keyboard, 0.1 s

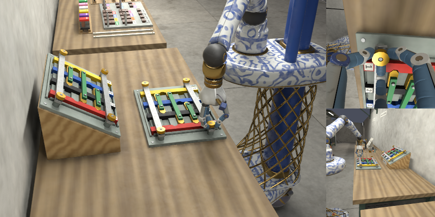R 165 729 1144, 1 100 -1, -96 1 26, 22, tips 0 -19 147, 16 11 146, -16 10 146. Base. Camera 784, 0 51 86, 100 0 0

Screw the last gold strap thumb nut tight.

> e13 x15 thumb 0 -4 2 index 4 3 3 middle -4 3 3
